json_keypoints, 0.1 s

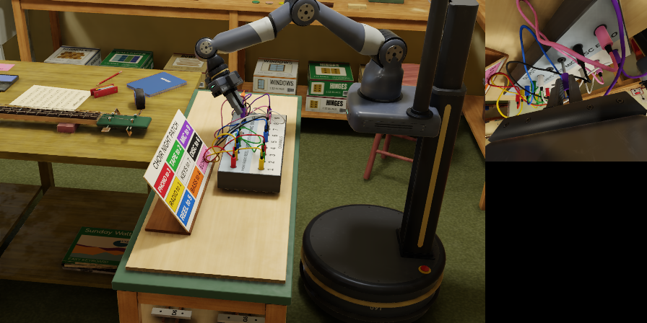R 537 309 137, -56 34 -75, -51 -86 -1, 13. Base. Camera 362 2149 998, 8 -87 -49, -99 -10 2
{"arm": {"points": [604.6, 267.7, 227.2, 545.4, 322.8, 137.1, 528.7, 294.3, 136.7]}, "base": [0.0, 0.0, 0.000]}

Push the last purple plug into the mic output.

{"arm": {"points": [604.6, 268.2, 227.8, 542.3, 316.9, 137.0, 532.1, 299.6, 136.9]}, "base": [0.1, 0.0, 0.000]}
